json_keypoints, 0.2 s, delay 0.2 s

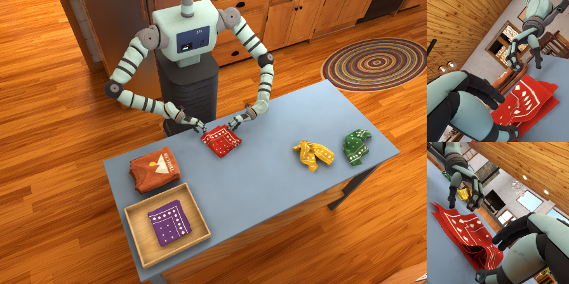R 471 -128 877, 49 38 -79, 62 48 62, 40, tips 13 13 104, 18 66 105, 3 66 105. L 524 28 874, 10 -63 -77, -11 76 -64, 36, tips 12 -16 105, 18 -64 105, 3 -64 106. Base. Camera 1304 -494 2098, -50 27 -82, 43 90 3
{"right": {"points": [412.1, -172.9, 971.7, 452.3, -141.9, 858.9, 489.5, -113.1, 896.0], "thumb": [12.8, 13.2, 104.4], "index": [17.6, 65.8, 105.2], "middle": [3.4, 65.6, 105.2]}, "left": {"points": [511.6, 103.7, 966.3, 520.9, 49.2, 856.2, 527.2, 7.0, 891.7], "thumb": [12.4, -15.5, 104.8], "index": [17.9, -63.5, 105.4], "middle": [3.2, -63.8, 105.5]}, "base": [0.0, 0.0, 0.000]}

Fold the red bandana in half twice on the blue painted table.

{"right": {"points": [417.5, -172.3, 970.3, 456.8, -140.4, 857.5, 493.7, -111.4, 894.4], "thumb": [13.1, 13.3, 104.1], "index": [17.6, 65.6, 104.9], "middle": [3.4, 66.4, 104.9]}, "left": {"points": [506.7, 118.1, 971.8, 516.0, 66.3, 860.4, 523.4, 23.1, 895.1], "thumb": [12.6, -15.2, 104.9], "index": [17.9, -63.6, 105.4], "middle": [3.3, -63.9, 105.5]}, "base": [-0.2, 0.0, 0.000]}
